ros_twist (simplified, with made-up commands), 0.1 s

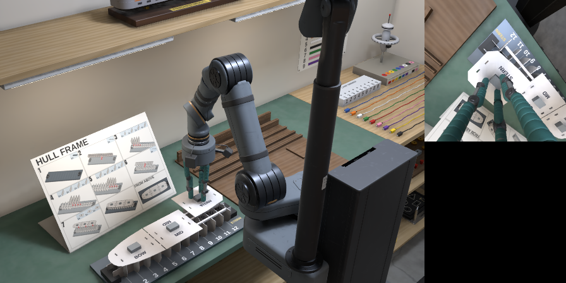R 420 101 103, 1 0 -100, -100 0 -1, 32. Base. Camera -621 943 1125, 64 -55 -53, -65 -76 1

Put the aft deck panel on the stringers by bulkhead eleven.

twist: {linear: {x: -0.089, y: 0.004, z: -0.006}, angular: {x: 0.00, y: 0.06, z: -0.04}}
gripper: {position: 0.028}
cmd_vel: {linear: {x: 0.000, y: 0.000}, angular: {z: 0.00}}
